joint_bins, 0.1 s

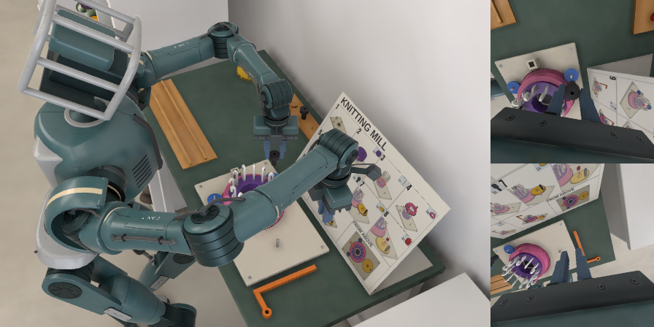R joints 120 27 -114 75 -62 89 27, 537 -171 221, 0 0 -100, 25 -97 0, 14. L joints 91 31 -84 101 -88 96 157, 450 102 127, 1 0 -100, 100 -4 1, 28. Torso joints 319. Base. Camera 334 -840 1143, 3 67 -74, 100 -4 0

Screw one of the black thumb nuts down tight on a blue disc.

128 128 128 128 128 128 128 33 128 128 128 128 127 128 128 4 128 128 128 128
